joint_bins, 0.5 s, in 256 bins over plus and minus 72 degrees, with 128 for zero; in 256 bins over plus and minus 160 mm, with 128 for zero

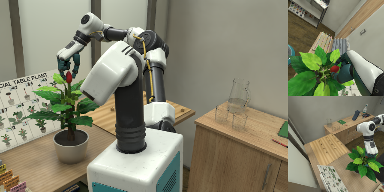R joints -23 134 60 -2 80 92, 510 -408 382, 1 0 -100, 48 88 1, 11, tips 13 29 124, 17 66 125, 7 45 69, -10 41 62, -22 40 56. Torso joints 273. Base. Camera -237 531 823, 37 -84 -40, -90 -43 6

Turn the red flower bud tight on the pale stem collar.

128 128 128 128 128 128 45 123 116 130 130 139 131 128 128 128 128 128 128 128 128 128 128 128 128 128
